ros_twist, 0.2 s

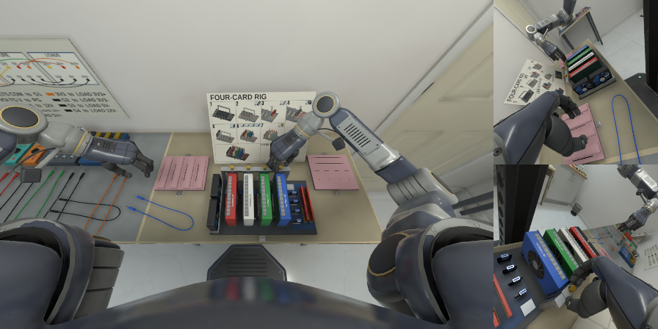R 414 -122 149, 0 0 -100, -44 90 0, 27, tips 15 25 124, 23 67 125, 6 67 125, -10 40 66, -22 39 60. L 351 333 208, 0 0 -100, -18 98 0, 39, tips 15 -20 124, 23 -73 125, 7 -74 125, -10 -40 66, -21 -39 59. Base. Head 0 57. Camera 103 1 645, 54 0 -84, 0 -100 0

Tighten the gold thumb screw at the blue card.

right_twist: {linear: {x: 0.001, y: 0.000, z: -0.003}, angular: {x: 0.00, y: 0.00, z: 0.00}}
right_gripper: {position: 0.022}
right_thumb: {thumb_x: 0.000, thumb_y: 0.002, thumb_z: -0.001}
right_index: {index_x: 0.000, index_y: 0.001, index_z: 0.004}
right_middle: {middle_x: 0.000, middle_y: 0.003, middle_z: 0.004}
right_ring: {ring_x: 0.000, ring_y: -0.002, ring_z: -0.002}
right_little: {little_x: 0.005, little_y: 0.000, little_z: 0.005}
left_twist: {linear: {x: 0.000, y: 0.000, z: 0.000}, angular: {x: 0.00, y: 0.00, z: 0.00}}
left_gripper: {position: 0.039}
left_thumb: {thumb_x: 0.000, thumb_y: 0.000, thumb_z: 0.000}
left_index: {index_x: 0.000, index_y: 0.000, index_z: 0.000}
left_middle: {middle_x: 0.000, middle_y: 0.000, middle_z: 0.000}
left_ring: {ring_x: 0.000, ring_y: 0.000, ring_z: 0.000}
left_little: {little_x: 0.000, little_y: 0.000, little_z: 0.000}
cmd_vel: {linear: {x: 0.000, y: 0.000}, angular: {z: 0.00}}
head: {pan: 0.00, tilt: 0.00}
